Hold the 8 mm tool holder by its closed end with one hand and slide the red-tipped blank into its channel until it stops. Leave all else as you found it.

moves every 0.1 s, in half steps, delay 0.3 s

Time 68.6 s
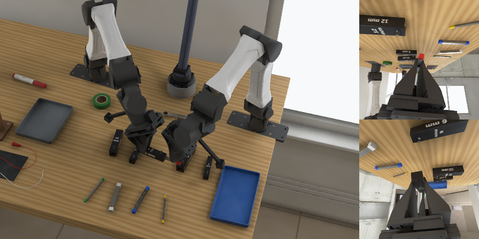C546 R482845548541585468547510588021 L501842540437575522453486413008

L471498497
L471498497
L471498497498502508519
hold
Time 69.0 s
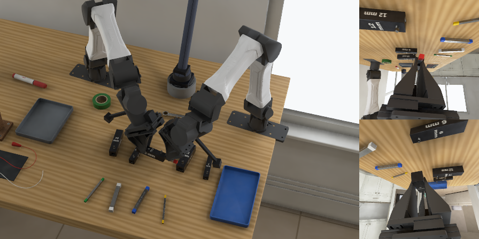C546 R482845549541586468547510588021 L499842541437574522455487412008

hold
hold
L489496498
L512470495
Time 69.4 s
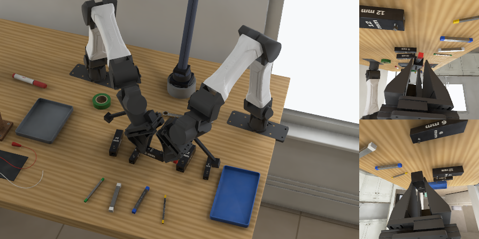C546 R482845549541586468547510588021 L498841541436574521455485412027

L538442490501498503500
L566424478500486500500
R524470470485496489500 L582416469499472497500
R519458474481506489500 L586430478500464496500
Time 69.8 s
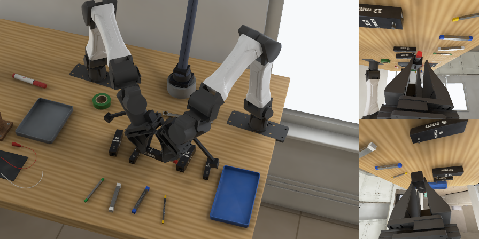C546 R482845549541586468547510588021 L499841540436574521455486412027

R516444477476518489500 L582452490504462493500
R518438480476532489500 L569460489504466493500
R521438487476546486500 L558460483503470495500
R527434490476554486500 L543468486503478495500
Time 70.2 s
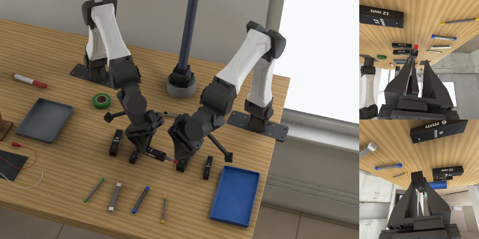C546 R482845549541585468548510587021 L509831535433573511467484407027

R532432488473558482500
R536436486473562482500 L517474494
R537438484473564482500
R537442484473566482500
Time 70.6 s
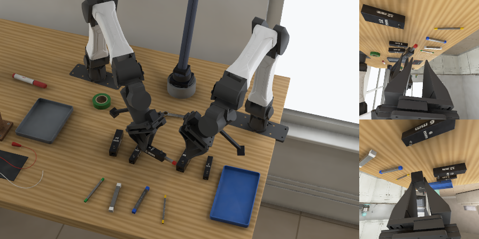C546 R483845552534585461563510577021 L515828533433574505477487403027

R536446486475566483500 L511480497497494498500
R534458485478568485500
R531470486482568487500
R529476486484570488500
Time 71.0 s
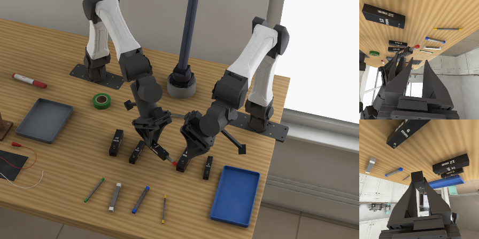C546 R487844554526584453578510561021 L515828533434574506478487403027

R528478488484568488500
R528482491484568491500
R526486494486568492500
R526488494486568492500
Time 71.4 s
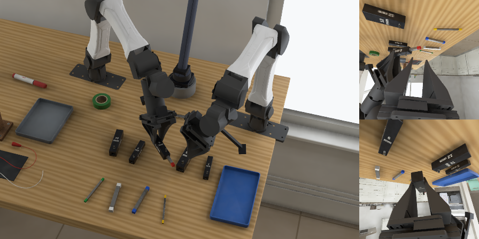C546 R491844556513583445593509536021 L515828533434575505478488403027

R526486494484568491500
R524486495483568493500
R522488494483568493500
R521492496483566493500
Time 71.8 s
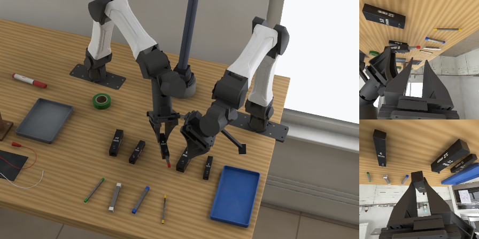C546 R494846559499582443599509510021 L515828533434575505478488403027

R518496497482566494500
R514500499484566495500
R514506499484564495500
R513510498486562496500
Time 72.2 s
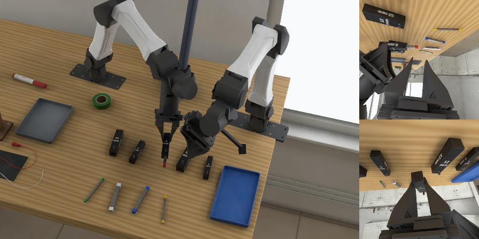C546 R497848561486582444599507484021 L515828533434575505478487403027

R508518498486558496500
R505536499487546499500
R504552498487534499500
R501554494
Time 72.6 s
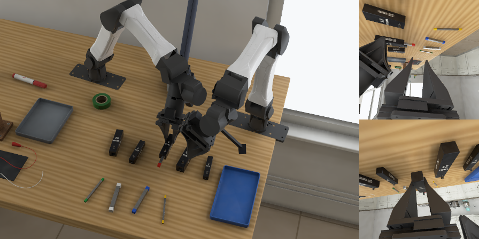C546 R499852563473581448592505460021 L515828533434575505478487403027

R501548491
R500536488
hold
R507508481486504501500
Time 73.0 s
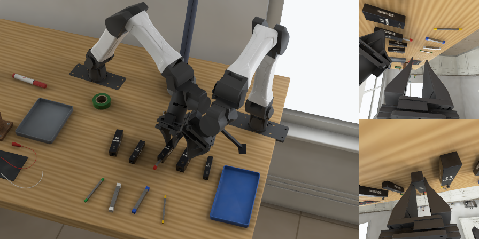C546 R499859565467582452586505449021 L515828533434575505478487403027

hold
R504508486489504503524
hold
hold
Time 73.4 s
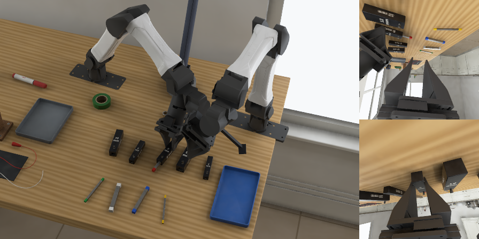C546 R499861565467581452585504448021 L515828533434575505478487403027

hold
R506504494
R512468503495500497500
R517428510495498493500
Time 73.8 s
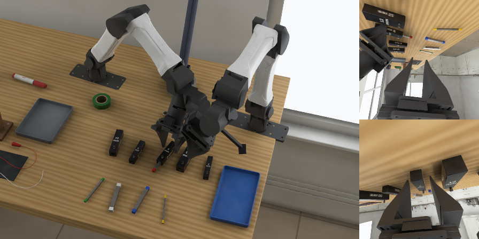C546 R499861564466580450585503447045 L515828533434575505478487403027

R525396521
R530368531
R534358538
R529368546
R517394551498502496500
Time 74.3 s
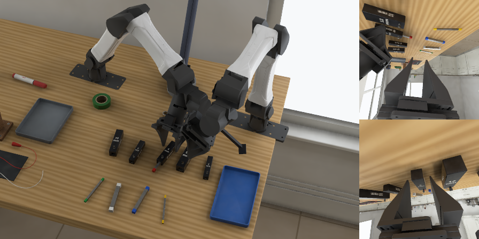C546 R499859565466580451585504448045 L515828533434575505478487403027

R508420551
R500442539
R497454526498504499500
hold
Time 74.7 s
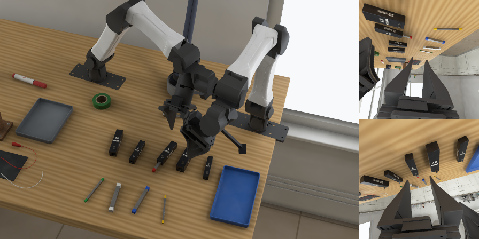C546 R506842569470580447586499450045 L515828533434575505478487403027

hold
hold
hold
hold
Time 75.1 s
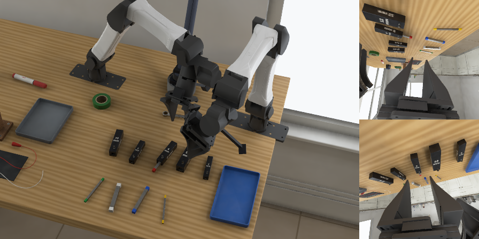C546 R505840573468580450586502449045 L515828533434575505478487403027

hold
hold
hold
hold
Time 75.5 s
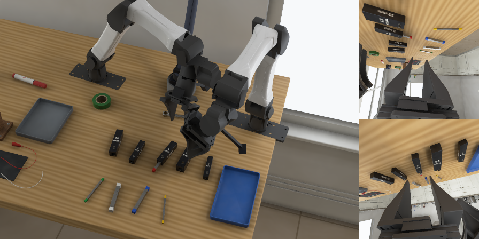C546 R505840573468580450586502449045 L515828533434575505478487403027

hold
hold
hold
hold
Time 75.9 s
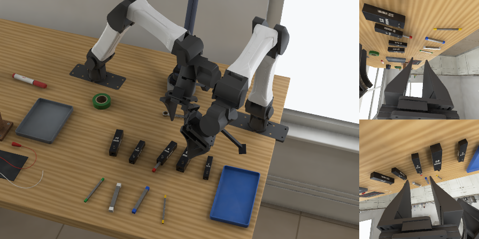C546 R505840573468580450586502449045 L515828533434575505478487403027

hold
hold
hold
hold
hold
hold
hold
hold
hold
hold
hold
hold
hold
hold
hold
hold
hold
hold
hold
hold
hold
hold
hold
hold
hold
hold
R501466503
hold
hold
hold
hold
hold
hold
hold
hold
hold
hold
hold
hold
hold
hold
hold
hold
hold
hold
hold
hold
hold
hold
hold
hold
hold
L510484499
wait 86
done
